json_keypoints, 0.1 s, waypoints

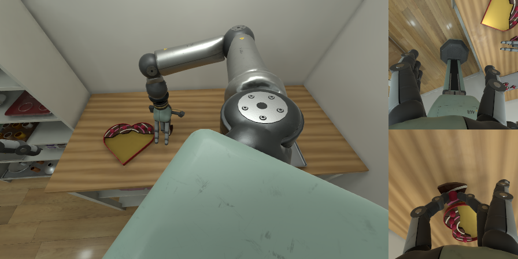R 416 -371 883, -2 0 -100, -33 95 1, 14, tips 0 -17 144, 23 88 140, 0 15 147, -23 90 139. L 408 48 1225, 0 0 -100, 0 -100 0, 126, tips 0 76 145, 23 -74 147, 0 -74 147, -23 -74 147. Base. Head -60 54. Camera 90 -66 1463, 29 -50 -81, -87 -50 0
{"right": {"points": [417.9, -371.5, 1003.3, 421.2, -387.4, 883.2, 410.1, -355.1, 883.4], "thumb": [0.0, -17.3, 144.4], "index": [23.0, 88.3, 140.4], "middle": [0.0, 14.6, 146.6], "ring": [-23.0, 90.1, 139.2]}, "left": {"points": [407.9, 47.3, 1345.4, 407.7, -25.4, 1225.2, 407.6, 120.7, 1225.6], "thumb": [0.0, 75.7, 144.9], "index": [23.0, -74.0, 146.6], "middle": [0.0, -74.0, 146.6], "ring": [-23.0, -74.0, 146.6]}, "base": [0.0, 0.0, 0.000], "head": [-1.050, 0.949]}

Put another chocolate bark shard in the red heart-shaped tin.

{"right": {"points": [476.5, -319.4, 1000.6, 477.4, -329.8, 880.6, 472.8, -310.0, 880.5], "thumb": [0.0, -12.7, 143.0], "index": [23.0, 93.0, 136.5], "middle": [0.0, 8.6, 144.2], "ring": [-23.0, 94.6, 135.8]}, "left": {"points": [408.9, 47.8, 1345.1, 408.6, -25.1, 1225.1, 408.5, 121.0, 1225.2]}, "base": [0.0, -0.3, 0.000], "head": [-1.047, 0.949]}
